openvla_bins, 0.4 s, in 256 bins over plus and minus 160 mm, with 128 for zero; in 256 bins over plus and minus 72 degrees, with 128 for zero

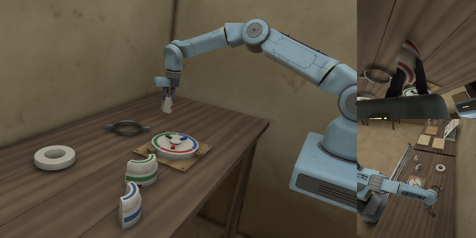R -33 -92 1261, -11 93 36, 95 -2 33, 23. Base. Camera 1238, 10 -93 -37

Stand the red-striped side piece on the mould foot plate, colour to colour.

137 140 57 123 176 146 0 128 128 128
